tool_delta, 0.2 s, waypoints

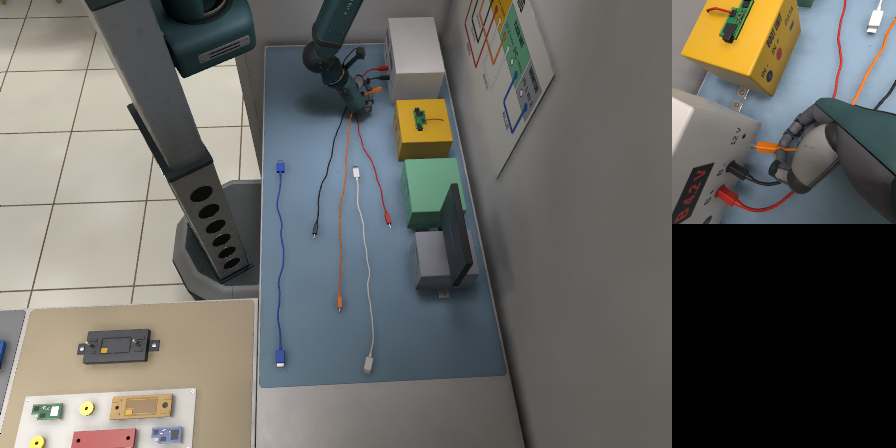R 112 1042 963, 54 52 66, 17 70 -70, 0, tips 18 34 107, 19 54 109, 6 45 62. Base. Camera 1076, 1 88 47, 100 -1 0

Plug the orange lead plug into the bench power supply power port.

R502496505497507519500t501510495i502491494m500500499
